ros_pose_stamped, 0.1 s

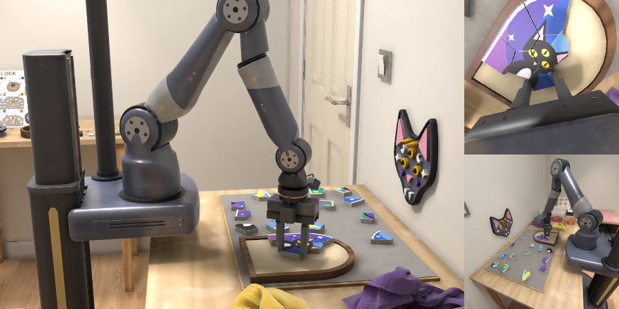R 379 -169 46, 0 0 -100, 86 -51 0, 44. Base. Camera 89 -1400 611, 12 96 -26, 99 -13 -1
pose: {position: {x: 0.3792, y: -0.1689, z: 0.0456}, orientation: {x: 0.868, y: 0.496, z: -0.001, w: 0.001}}
gripper: {position: 0.0439}
base: {forward: 0.0000, left: 0.0000, turn_left: 0.000}

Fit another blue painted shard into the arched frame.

pose: {position: {x: 0.3797, y: -0.1687, z: 0.0437}, orientation: {x: 0.869, y: 0.496, z: -0.001, w: 0.001}}
gripper: {position: 0.0390}
base: {forward: -0.0002, left: 0.0000, turn_left: 0.000}
